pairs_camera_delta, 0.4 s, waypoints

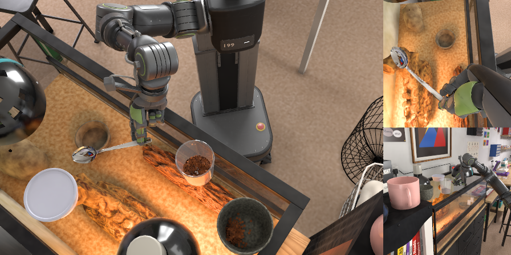R -118 23 896, -4 97 26, -26 -26 93, 1, tips 15 41 113, 25 61 112, 6 56 114, -13 48 55, -26 46 51. Camera 2149, -9 -39 -92

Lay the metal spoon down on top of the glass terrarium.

position x=+1 y=-30 z=+1 rotation rx=-6.4 ry=-0.2 rz=+0.7 grip=+19 thumb thumb_x=+1 thumb_y=-9 thumb_z=+0 index index_x=+0 index_y=+7 index_z=+1 middle middle_x=+1 middle_y=+12 middle_z=+0 ring ring_x=+0 ring_y=-1 ring_z=+5 little little_x=+0 little_y=-1 little_z=+5
